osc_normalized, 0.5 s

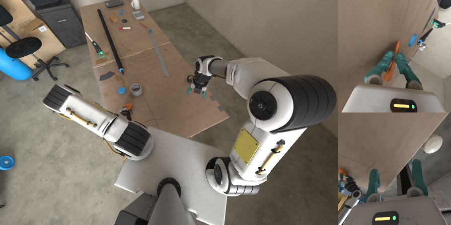R 402 5 254, 0 0 -100, 0 -100 0, 72. L 287 445 24, 64 52 -56, 43 36 83, 1. Camera 0 22 791, 42 14 -90, 32 -95 0

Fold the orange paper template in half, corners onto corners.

[0.000, 0.000, 0.000, 0.000, 0.000, 0.000, -1.00, 0.026, 0.021, 0.030, 0.008, 0.004, -0.002, -0.15]
